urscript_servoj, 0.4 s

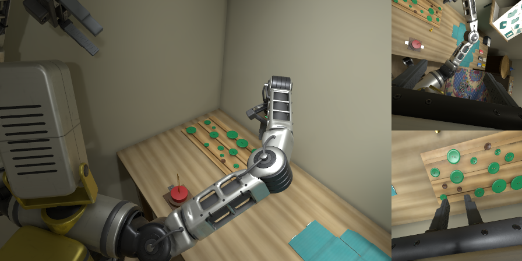R joints 131 48 -128 59 -65 99 -138, 499 -431 180, 0 0 -100, 61 79 0, 30. L joints 157 7 -77 39 -25 102 -134, 226 -43 581, 1 -71 -70, -54 -60 59, 110. Torso joints 230. Base. Camera -181 -378 754, 73 22 -64, 29 -96 0
servoj([2.2948, 0.8382, -2.2408, 1.0307, -1.1289, 1.7336, -2.4159]) # right
rq_move(187) # right
servoj([2.7449, 0.1164, -1.3405, 0.6826, -0.4433, 1.7870, -2.3400]) # left
rq_move(0) # left
set_torso([0.230])
set_base([0.000, 0.000, 0.0000])

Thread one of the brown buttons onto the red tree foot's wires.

servoj([2.1043, 0.8582, -2.1565, 0.9799, -1.1973, 1.6281, -2.4523]) # right
rq_move(186) # right
servoj([2.7424, 0.1234, -1.3404, 0.6991, -0.4431, 1.7789, -2.3370]) # left
set_torso([0.231])
